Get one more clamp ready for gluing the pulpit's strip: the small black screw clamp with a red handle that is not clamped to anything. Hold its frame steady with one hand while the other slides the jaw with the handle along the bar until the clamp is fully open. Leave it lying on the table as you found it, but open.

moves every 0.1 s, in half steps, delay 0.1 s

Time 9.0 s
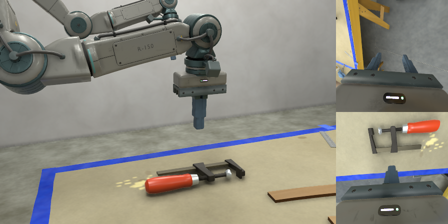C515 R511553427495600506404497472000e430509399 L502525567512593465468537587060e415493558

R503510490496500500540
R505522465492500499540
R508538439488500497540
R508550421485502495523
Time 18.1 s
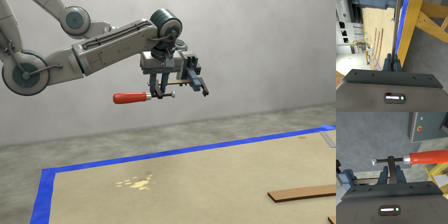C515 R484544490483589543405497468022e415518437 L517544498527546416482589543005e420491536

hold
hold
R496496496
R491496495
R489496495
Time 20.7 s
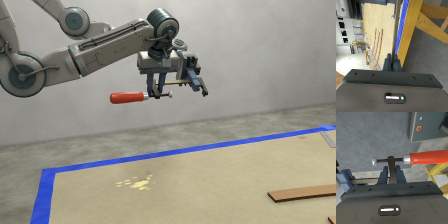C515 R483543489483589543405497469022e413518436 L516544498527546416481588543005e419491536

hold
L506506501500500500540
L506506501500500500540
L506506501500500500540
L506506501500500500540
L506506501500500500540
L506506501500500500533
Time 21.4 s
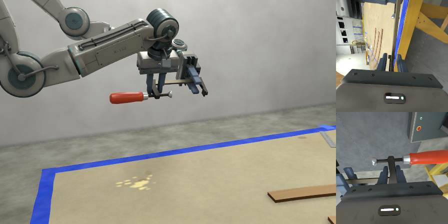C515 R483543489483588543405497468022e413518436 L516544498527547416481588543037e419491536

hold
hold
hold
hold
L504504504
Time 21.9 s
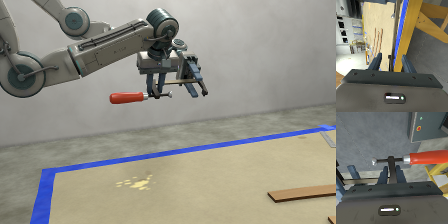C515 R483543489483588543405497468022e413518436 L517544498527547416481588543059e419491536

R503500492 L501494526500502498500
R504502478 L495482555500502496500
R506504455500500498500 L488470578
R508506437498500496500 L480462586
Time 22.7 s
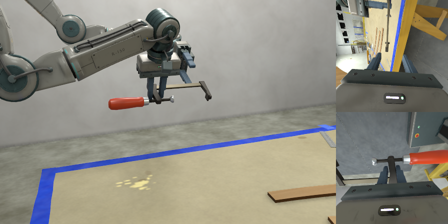C515 R484545475485591539405498469022e413519423 L512535515527547416483588544059e413497542

R517516364475500490500 L492484539
R516516362475502490500
R516516362473502491500
R518516362473502491500
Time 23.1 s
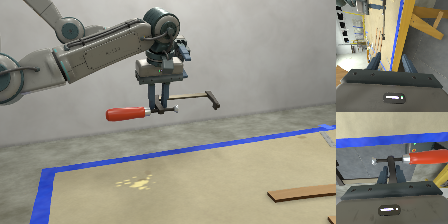C515 R487547452490596526405498470022e413517405 L510531522527547416483588543059e411498546

R518518362473502491500
R517522364473502491500
R515532368473502491500
R516542374473500491500 L502504504
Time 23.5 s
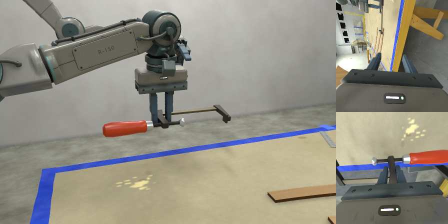C515 R489551428495599511404499471022e413512388 L510531522527547416483588543059e411498546

R515556390475500490500
R513566410477502490500
R508574437483502492500
R506576463
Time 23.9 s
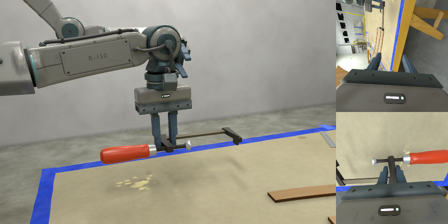C515 R492559409500600497404499472022e410508379 L510531522527547416483588543059e411498546

R502572484
R501562494
R502548500
R502536502
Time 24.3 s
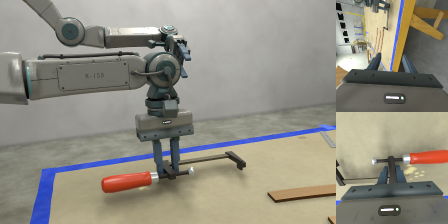C515 R492571404502600493404500472022e408509381 L510531522527547416483588543059e411498546

R502522502
hold
hold
R500506502500500500500
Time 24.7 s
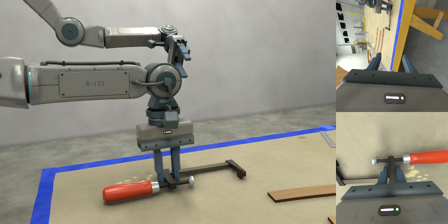C515 R492575404502600493404500472022e408510383 L510531522527547416483588543059e411498546

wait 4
L506506503
hold
hold
hold
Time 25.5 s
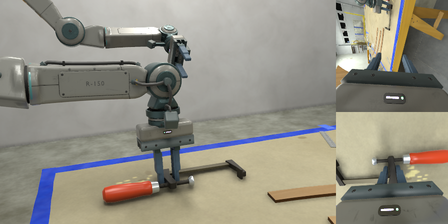C515 R492575404502600492404500472022e408510383 L510531522527547416483588543059e411498546

R502500502
hold
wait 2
R500498504
hold
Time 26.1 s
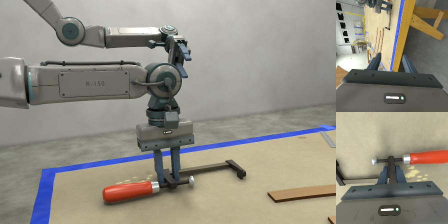C515 R492575404502600493404500472022e408510382 L510531522527547416483588543059e411498546

hold
R502500502
hold
R502502502500500500528
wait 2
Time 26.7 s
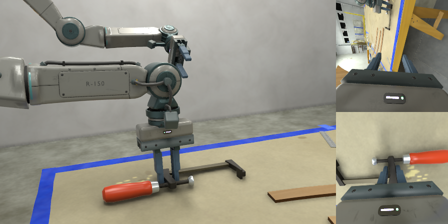C515 R492575404502600493404500472022e408510382 L510531522527547416483588543059e411498546

hold
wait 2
R502496502
R500476504
R501452506
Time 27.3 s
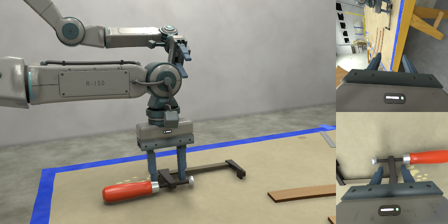C515 R492575404502600493404500472050e408510382 L510531522527547416483588543059e411498546

R501428508
R499414508498500500500
R499410510
R499416510
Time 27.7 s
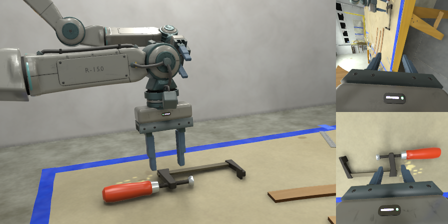C515 R492564405502600493404500472050e409508379 L510531522527547416483588543059e411498546

R501424508
R501442506
R502466504
hold
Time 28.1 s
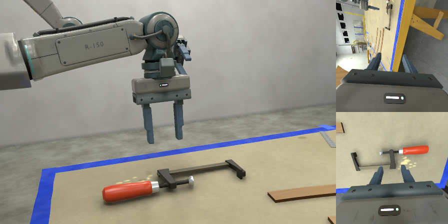C515 R491551406502600492404500472050e411505374 L510531522527547416483588543059e411498546

R502498504
hold
hold
hold
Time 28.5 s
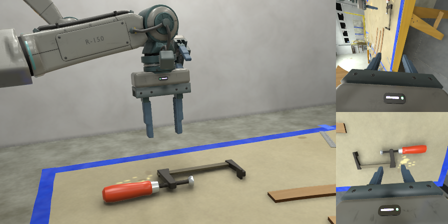C515 R491549406502600492404500472050e412505374 L510531522527547416483588543059e411498546

hold
hold
hold
hold
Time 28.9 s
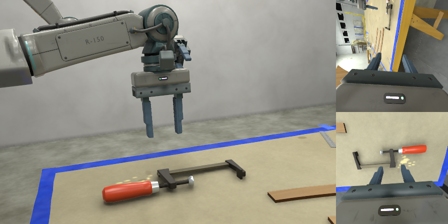C515 R491549406502600492404500472050e412505374 L510531522527547416483588543059e411498546

hold
hold
hold
hold
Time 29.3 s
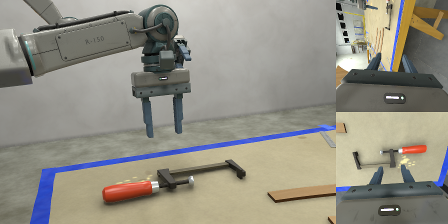C515 R491549406502600492404500472050e412505374 L510531522527547416483588543059e411498546

done
